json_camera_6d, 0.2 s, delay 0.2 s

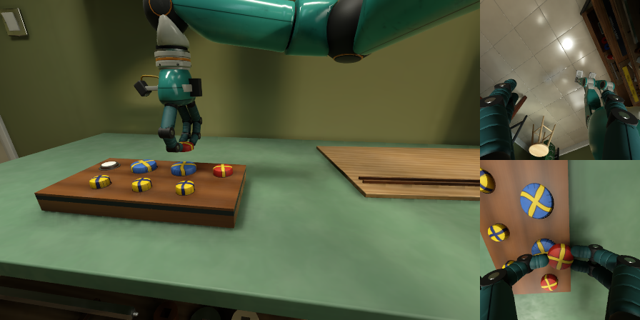R -115 -24 403, 1 93 36, 15 -36 92, 29, tips 0 -24 129, 12 23 130, -12 23 131. L -436 -24 -260, 0 94 35, 69 -25 68, 126, tips 0 75 145, 12 -74 147, -12 -74 147. Base. Head -40 21. Camera 196, 0 -93 -36
{"right": {"position": [-0.115, -0.024, 0.403], "rotation": [-0.989, -0.043, 0.141, 0.147, -0.357, 0.922], "gripper": 0.029, "thumb": [0.000, -0.024, 0.129], "index": [0.012, 0.023, 0.130], "middle": [-0.012, 0.023, 0.131]}, "left": {"position": [-0.436, -0.024, -0.260], "rotation": [-0.728, -0.242, 0.641, 0.685, -0.252, 0.683], "gripper": 0.126, "thumb": [0.000, 0.075, 0.145], "index": [0.012, -0.074, 0.147], "middle": [-0.012, -0.074, 0.147]}, "base": [0.000, 0.000, 0.000], "head": [-0.698, 0.368]}

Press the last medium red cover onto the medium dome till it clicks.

{"right": {"position": [-0.208, -0.018, 0.396], "rotation": [-0.989, -0.052, 0.138, 0.148, -0.356, 0.923], "gripper": 0.015, "thumb": [0.000, -0.011, 0.123], "index": [0.012, 0.013, 0.126], "middle": [-0.012, 0.012, 0.126]}, "left": {"position": [-0.436, -0.024, -0.260], "rotation": [-0.728, -0.242, 0.641, 0.685, -0.253, 0.683], "gripper": 0.126, "thumb": [0.000, 0.075, 0.145], "index": [0.012, -0.074, 0.147], "middle": [-0.012, -0.074, 0.147]}, "base": [0.000, 0.000, 0.000], "head": [-0.697, 0.368]}
